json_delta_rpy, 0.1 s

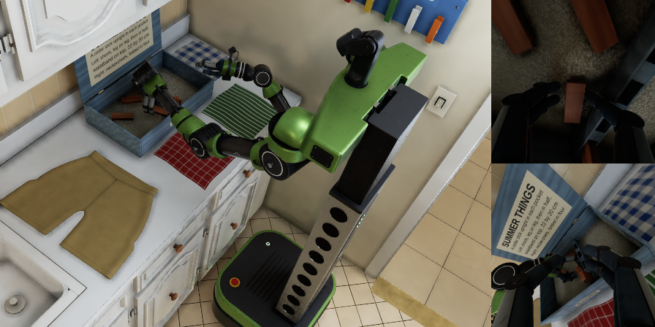R 628 -99 222, 89 12 -43, -24 -69 -68, 32, tips 0 -25 145, 12 24 147, -12 24 146. L 742 52 33, 0 -1 -100, 33 -94 0, 37, tips 0 27 145, 12 -27 146, -12 -27 146. Base. Camera -259 1169 1539, 28 -58 -77, -79 -59 15

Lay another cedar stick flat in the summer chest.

{"left": {"position": {"x": 0.1, "y": 0.5, "z": -0.5}, "grip": 0.32, "thumb": {"thumb_x": 0.0, "thumb_y": 1.1, "thumb_z": 0.8}}}
